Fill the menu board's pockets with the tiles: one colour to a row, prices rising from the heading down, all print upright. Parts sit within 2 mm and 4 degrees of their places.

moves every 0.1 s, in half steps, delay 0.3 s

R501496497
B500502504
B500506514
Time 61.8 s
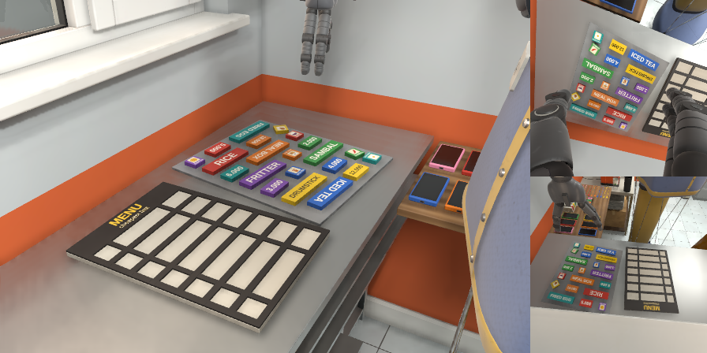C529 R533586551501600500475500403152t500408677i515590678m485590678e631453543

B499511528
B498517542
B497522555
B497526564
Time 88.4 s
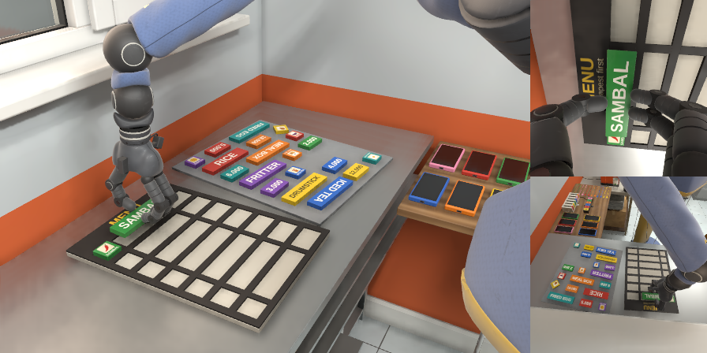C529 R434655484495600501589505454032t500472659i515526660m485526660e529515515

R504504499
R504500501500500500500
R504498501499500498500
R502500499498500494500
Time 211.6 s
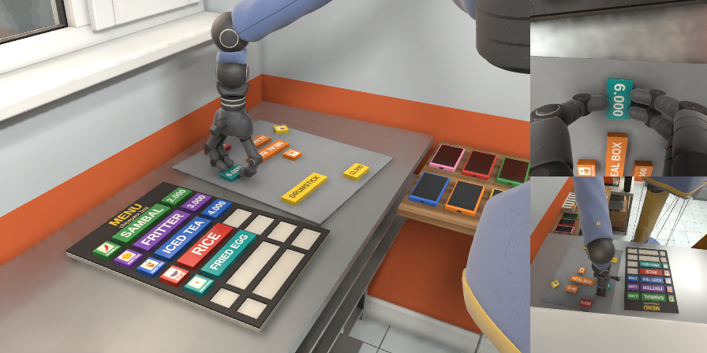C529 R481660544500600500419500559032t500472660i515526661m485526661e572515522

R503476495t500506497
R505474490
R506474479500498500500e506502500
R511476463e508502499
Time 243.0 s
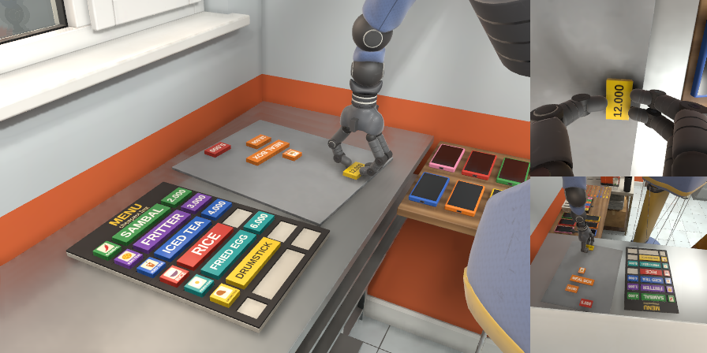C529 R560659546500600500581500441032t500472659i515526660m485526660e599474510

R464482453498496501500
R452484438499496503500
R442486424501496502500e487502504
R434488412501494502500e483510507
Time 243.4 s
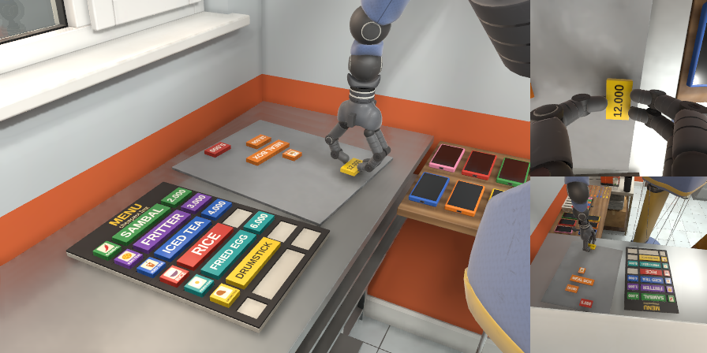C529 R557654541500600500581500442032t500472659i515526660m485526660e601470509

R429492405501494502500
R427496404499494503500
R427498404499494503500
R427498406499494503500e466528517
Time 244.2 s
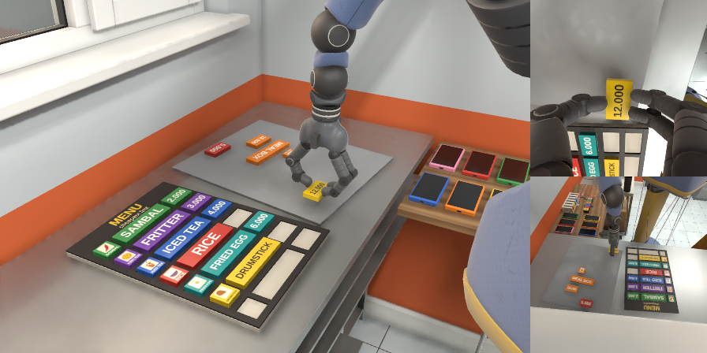C529 R530652506497600500586503449032t500472659i515526660m485526660e592472511

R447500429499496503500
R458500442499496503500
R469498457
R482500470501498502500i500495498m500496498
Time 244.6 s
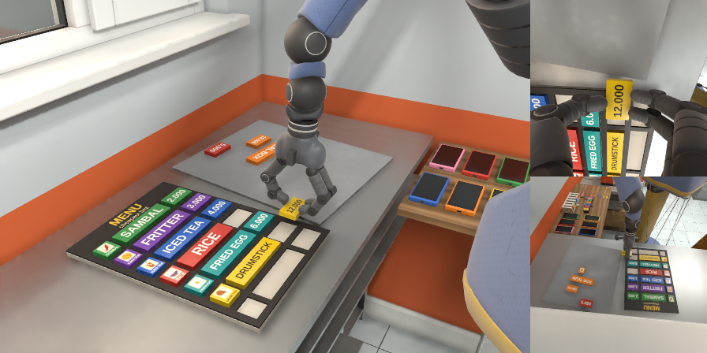C529 R516652488495600500587505452032t500472659i515526660m485526660e583478514

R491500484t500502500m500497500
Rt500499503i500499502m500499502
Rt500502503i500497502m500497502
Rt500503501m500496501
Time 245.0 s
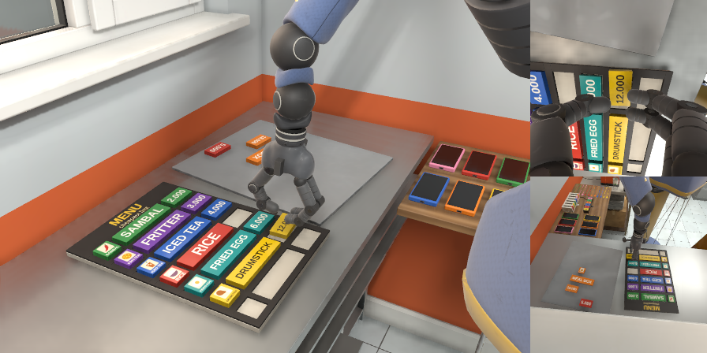C529 R510653480494600500588506454022t500477656i515521658m485522658e576482516

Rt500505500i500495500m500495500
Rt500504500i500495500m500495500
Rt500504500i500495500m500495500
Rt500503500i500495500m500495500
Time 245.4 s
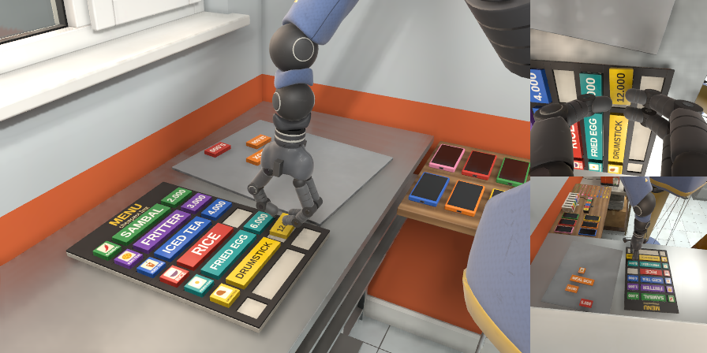C529 R510653479494600500588506454016t500480659i515518660m485519660e576483516

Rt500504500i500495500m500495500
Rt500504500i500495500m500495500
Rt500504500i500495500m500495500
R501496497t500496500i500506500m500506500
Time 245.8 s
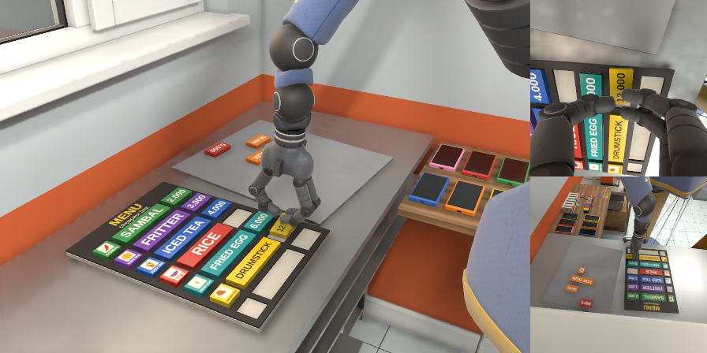C529 R510653479494600500588506454006t500484659i515512660m485513660e576483516

R501488497500504500500t500486500i500516500m500516500
R501478497500510500500t500482500i500519500m500519500
R502474499500522500500i500514500m500514500
R502478499497532499500i500508500
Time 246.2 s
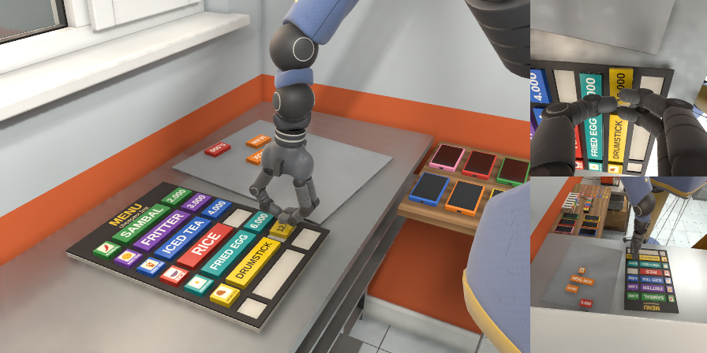C529 R510653479494600500588506453005t500485659i515512660m485512660e576483516

R502482499496548499500
R502484499496562499500e513504500
R502488499495574497500e513510502
R500490500495582497500e509510503
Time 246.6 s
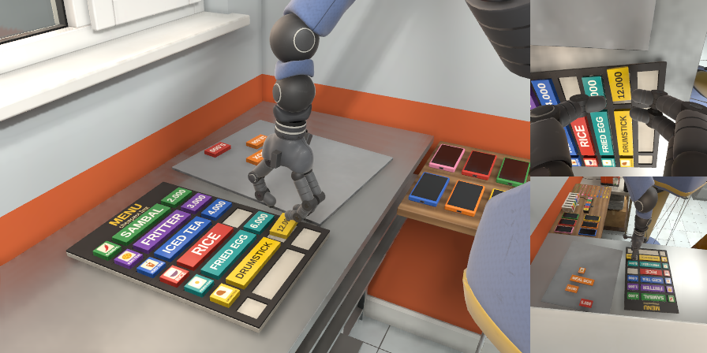C529 R510648480494600500578505438037t500469659i515529660m485529660e578480515

R503494501495584497500e505510503
R503496501495586497500
R503498501495586497500
R503498501497588499500e503514503
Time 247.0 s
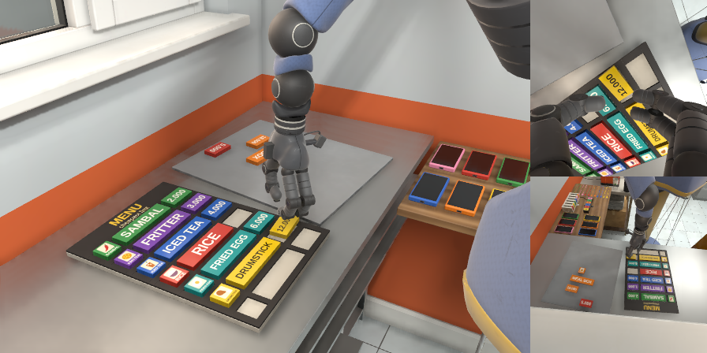C529 R510646480495600500534502406038t500469659i515530660m485529660e581481515

R503498501497588499500
R502498499497588499500
R502496499497586497500e501514504
R502496499497586497500
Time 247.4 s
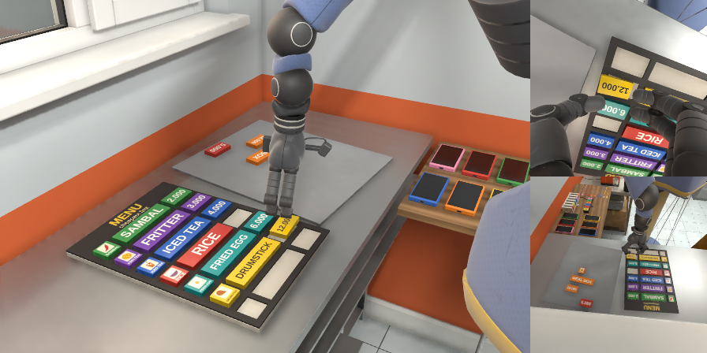C529 R511646481496600500472499404038t500469659i515530660m485529660e583482515

R503498501497588499500
R503498501497586499500e505512503
R503500501497586499500
R501500502497586499500e506516504
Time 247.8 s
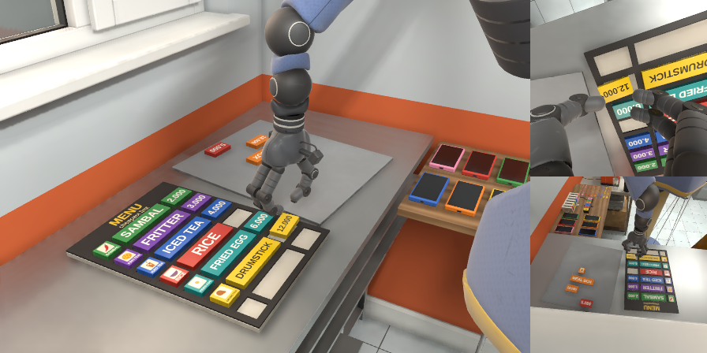C529 R511646481498600500420499440038t500469659i515530660m485529660e584484516

R503502501499580498500
R502504499499572498500
R502508499499558498500
R500508500499546498500e497516505
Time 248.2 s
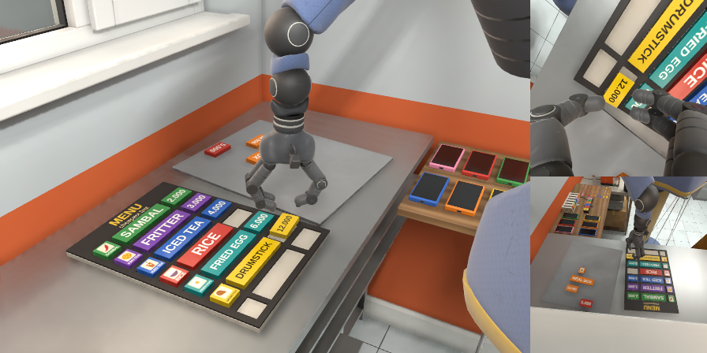C529 R512647482499600500400499498038t500469659i515530660m485529660e585486516

R499506498500530500500
R501504497500518500500
hold
hold
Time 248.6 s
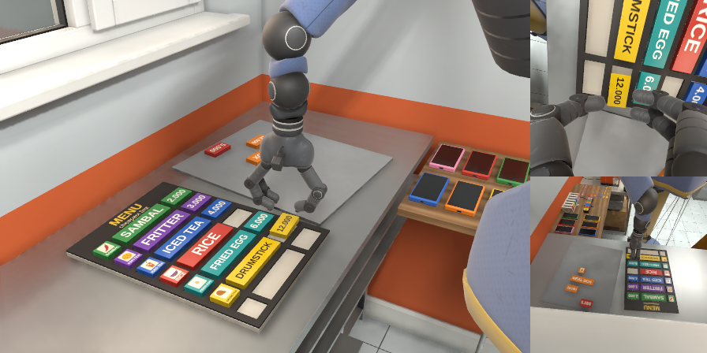C529 R512649482500600500407500537038t500469659i515530660m485529660e585488517

R499498498500500500500
hold
R501500497
R501510496506500498500
R498522494509500495500
R498532494509500495500
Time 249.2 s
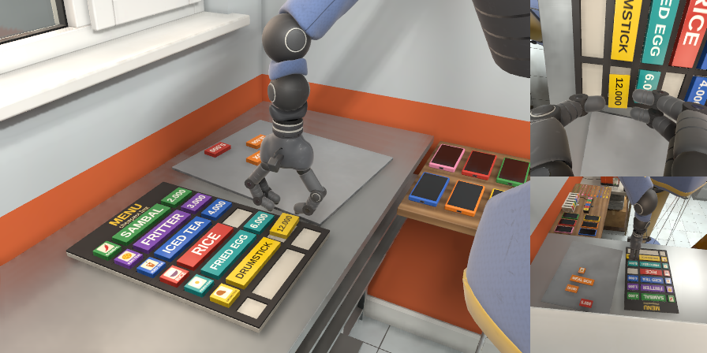C529 R512649482500600500409500542038t500469659i515530660m485529660e584489517

R499534496507500496500
R501528497
R502520499
R502510499
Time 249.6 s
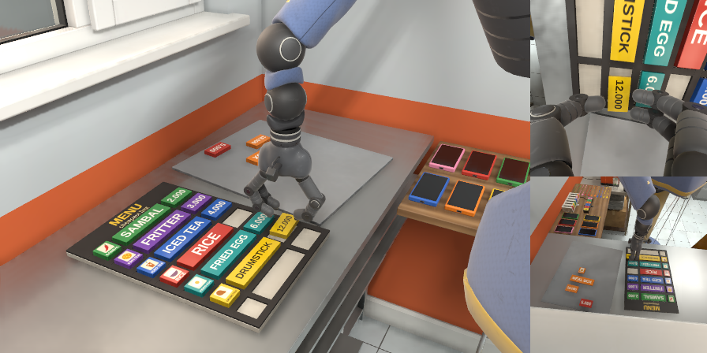C529 R512654482502600504409500542038t500469659i515530660m485529660e578492518

R501502497
hold
hold
hold
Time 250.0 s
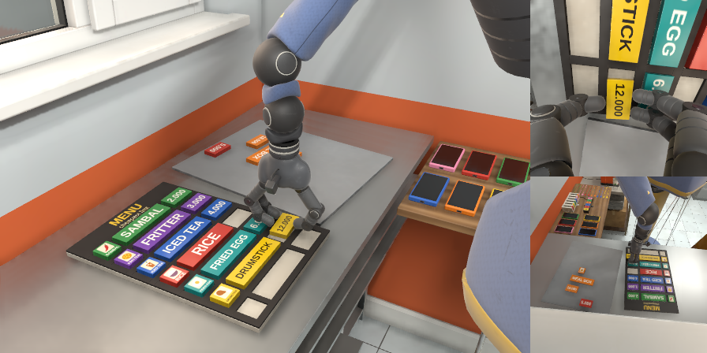C529 R512659482504600506409501542038t500469659i515530660m485529660e573495519

hold
R502496499
R504498501
R504498499
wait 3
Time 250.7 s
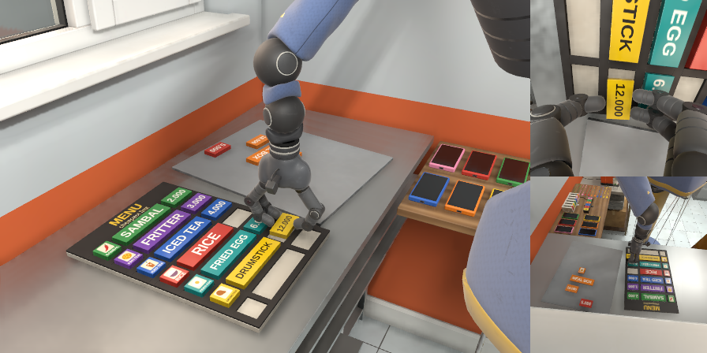C529 R512659482503600506409501542038t500469659i515530660m485529660e573494519

Rt500507500i500495500m500495500
hold
Ri500495500m500495500
Rt500500499i500499499m500499499
Rt500502497i500497498m500498498
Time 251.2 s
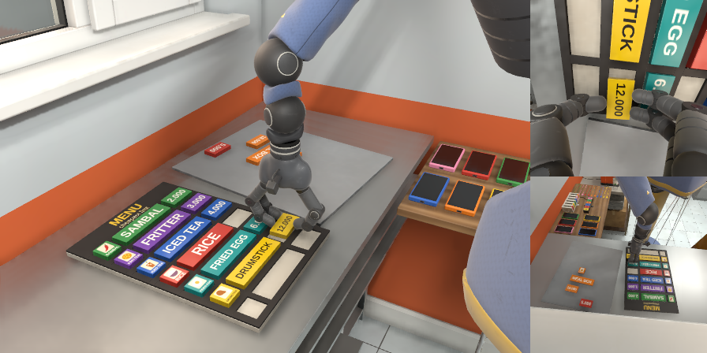C529 R512659482503600506409501542033t500472659i515528660m485527660e573494519

Rt500504497i500496498m500496498
R501492497t500505497i500495498
R501484497
R501478497
R499478496499502503500t500506498m500495499e523496499
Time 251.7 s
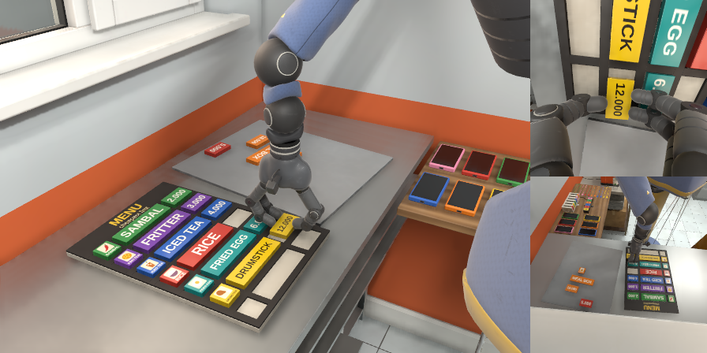C529 R512659482503600506409501542032t500472659i515527660m485526660e573494519

R498482494496504508500
R495482491493504511500
R494486489492504513500
R495490491493504511500
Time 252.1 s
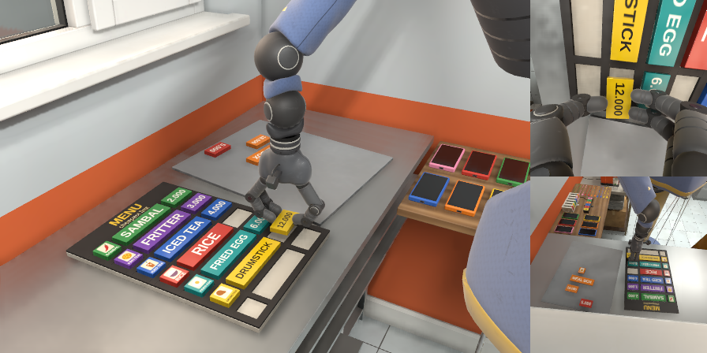C529 R512656482503600505409500542032t500472658i515527660m485527660e576493519

R498494492
R499496496
hold
hold
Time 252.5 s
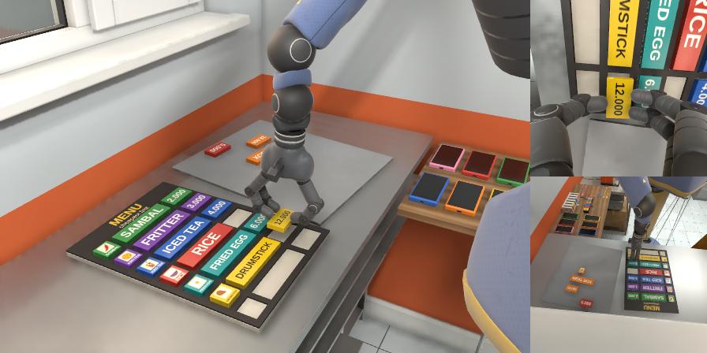C529 R510653480495600501411495545032t500472659i515527660m485527660e583491518

hold
R503508497501502504500
R505518496504502505500
R503520497
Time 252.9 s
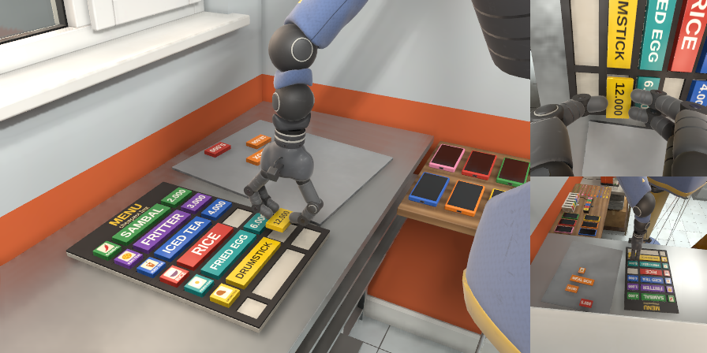C529 R510653480494600500411495546032t500472659i515527660m485527660e584491518

R501516497
R499512498
R499506498
R502502499
